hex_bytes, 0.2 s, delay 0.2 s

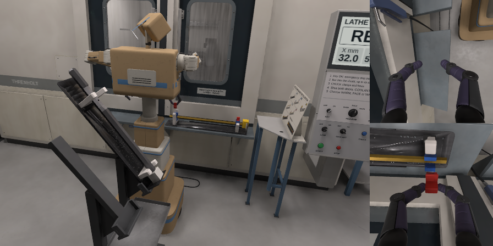R -59 672 1979, 7 94 33, -98 0 20, 19, tips 0 -18 145, 0 18 146. L -457 630 1993, 23 94 26, -20 31 -93, 39, tips 0 28 146, 0 -27 147. Base. Camera 1525, 2 40 92, 100 -4 0

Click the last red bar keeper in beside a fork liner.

8217E68457F282A7F5F688008008008008008008047FF800800800800B13800800800800800800800800800
